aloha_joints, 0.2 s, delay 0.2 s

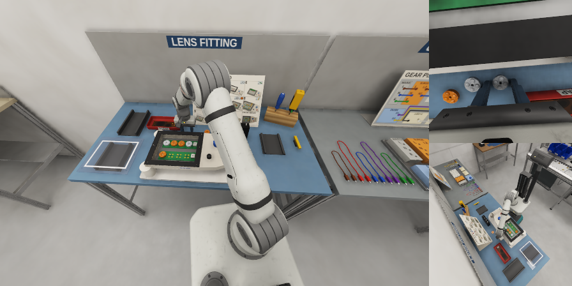R joints -21 42 91 0 46 33, 613 217 4, 1 0 -100, 20 98 1, 44. Torso joints 480. Base. Head -8 51. Camera -1 139 641, 62 -9 -78, -14 -99 0
[-0.373, 0.741, 1.589, 0.003, 0.804, 0.569, 0.40, 0.480, 0.000, 0.000, 0.000, -0.141, 0.890]

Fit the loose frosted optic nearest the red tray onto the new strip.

[-0.373, 0.749, 1.591, 0.003, 0.793, 0.569, 0.40, 0.480, 0.000, 0.000, 0.000, -0.140, 0.889]
